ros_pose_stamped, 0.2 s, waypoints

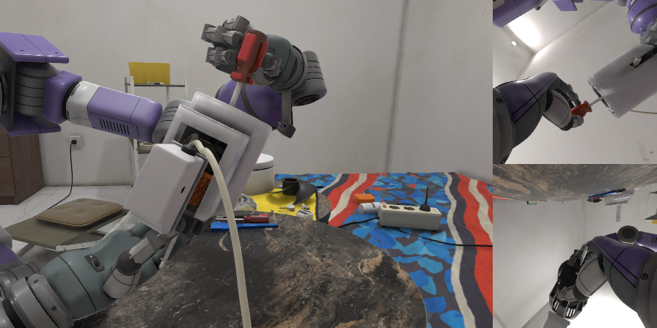R 701 108 240, 55 46 69, -41 88 -26, 75, tips 23 4 124, 21 95 125, 4 94 125, -13 93 122. L 730 172 402, 69 -72 1, 69 65 -32, 19, tips 15 -29 124, 24 -63 125, 6 -63 125, -10 -43 55. Camera 960 -124 375, -60 77 -23, 79 62 2
right_pose: {position: {x: 0.7015, y: 0.1078, z: 0.2399}, orientation: {x: -0.199, y: 0.336, z: 0.150, w: 0.908}}
right_gripper: {position: 0.0754}
right_thumb: {thumb_x: 0.0233, thumb_y: 0.0044, thumb_z: 0.1243}
right_index: {index_x: 0.0211, index_y: 0.0952, index_z: 0.1254}
right_middle: {middle_x: 0.0041, middle_y: 0.0944, middle_z: 0.1252}
right_ring: {ring_x: -0.0129, ring_y: 0.0932, ring_z: 0.1223}
left_pose: {position: {x: 0.7302, y: 0.1724, z: 0.4017}, orientation: {x: 0.167, y: 0.683, z: -0.384, w: 0.599}}
left_gripper: {position: 0.0193}
left_thumb: {thumb_x: 0.0149, thumb_y: -0.0290, thumb_z: 0.1240}
left_index: {index_x: 0.0235, index_y: -0.0632, index_z: 0.1250}
left_middle: {middle_x: 0.0059, middle_y: -0.0634, middle_z: 0.1246}
left_ring: {ring_x: -0.0101, ring_y: -0.0431, ring_z: 0.0553}

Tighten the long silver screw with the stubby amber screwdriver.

right_pose: {position: {x: 0.7019, y: 0.1083, z: 0.2429}, orientation: {x: -0.198, y: 0.335, z: 0.150, w: 0.909}}
right_gripper: {position: 0.0606}
right_thumb: {thumb_x: 0.0207, thumb_y: 0.0634, thumb_z: 0.1053}
right_index: {index_x: 0.0204, index_y: 0.0578, index_z: 0.1226}
right_middle: {middle_x: 0.0044, middle_y: 0.0751, middle_z: 0.1223}
right_ring: {ring_x: -0.0119, ring_y: 0.0852, ring_z: 0.1223}
left_pose: {position: {x: 0.7307, y: 0.1735, z: 0.4056}, orientation: {x: 0.167, y: 0.684, z: -0.383, w: 0.598}}
left_gripper: {position: 0.0042}
left_thumb: {thumb_x: 0.0202, thumb_y: -0.0449, thumb_z: 0.1198}
left_index: {index_x: 0.0224, index_y: -0.0545, index_z: 0.1223}
left_middle: {middle_x: 0.0055, middle_y: -0.0583, middle_z: 0.1231}
left_ring: {ring_x: -0.0101, ring_y: -0.0431, ring_z: 0.0552}
